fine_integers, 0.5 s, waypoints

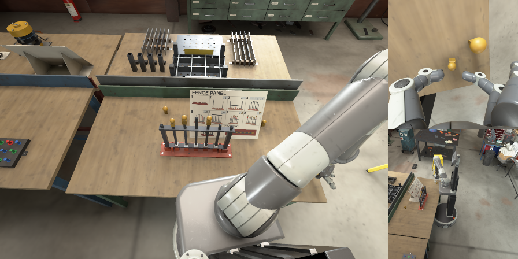R 188 -461 73, -2 -3 -100, -50 -87 4, 37, tips 0 -32 158, 30 124 157, 0 29 160, -30 124 157. Base. Head -10 58. Camera 8 144 957, 52 -9 -85, -17 -98 0
18789,-46130,7310,30037,-7970,-215,3709,0,-3154,15769,3034,12428,15690,0,2885,16019,-3034,12420,15683,0,0,0,-1757,10138

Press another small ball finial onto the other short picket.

18769,-46109,4092,30046,-7969,-152,3683,0,-3193,15770,3034,12382,15742,0,2927,16010,-3034,12380,15750,-5,-3,-4,-1757,10138
